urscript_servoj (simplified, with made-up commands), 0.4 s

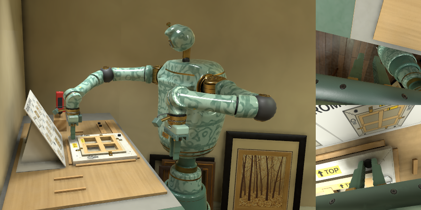R joints 94 36 -109 75 -110 83 24, 555 -260 929, 0 0 -100, -18 -98 0, 15. L joints 81 84 -73 123 -127 114 -8, 358 391 1045, 0 0 -100, -16 -99 0, 21. Torso joints 367. Base. Camera 925 1207 1450, -50 -84 -22, -86 50 5
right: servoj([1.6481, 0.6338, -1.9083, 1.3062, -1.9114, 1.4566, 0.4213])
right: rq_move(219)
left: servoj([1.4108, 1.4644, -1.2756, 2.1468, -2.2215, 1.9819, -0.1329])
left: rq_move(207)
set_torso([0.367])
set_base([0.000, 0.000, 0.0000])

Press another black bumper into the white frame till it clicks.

right: servoj([1.6467, 0.6325, -1.9081, 1.3047, -1.9120, 1.4555, 0.4219])
right: rq_move(195)
left: servoj([1.4104, 1.4654, -1.2757, 2.1474, -2.2213, 1.9809, -0.1327])
set_base([0.000, 0.000, -0.0006])
